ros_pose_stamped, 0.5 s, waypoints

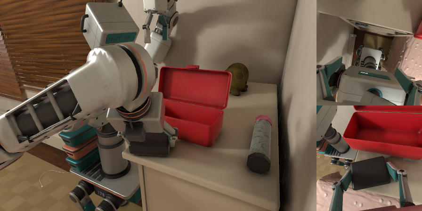R 540 -346 364, -21 56 -80, 94 35 0, 99. L 336 71 572, 0 0 -100, 0 -100 0, 144. Camera 776 -701 635, -47 80 -38, 87 49 -5
right_pose: {position: {x: 0.5402, y: -0.3458, z: 0.3642}, orientation: {x: -0.541, y: -0.779, z: -0.181, w: 0.260}}
right_gripper: {position: 0.0989}
left_pose: {position: {x: 0.3357, y: 0.0706, z: 0.5718}, orientation: {x: -1.000, y: 0.000, z: 0.001, w: 0.001}}
left_gripper: {position: 0.1440}

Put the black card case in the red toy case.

right_pose: {position: {x: 0.5377, y: -0.3497, z: 0.4147}, orientation: {x: -0.569, y: -0.744, z: -0.214, w: 0.276}}
right_gripper: {position: 0.0894}
left_pose: {position: {x: 0.3356, y: 0.0706, z: 0.5719}, orientation: {x: -1.000, y: 0.000, z: 0.001, w: 0.001}}
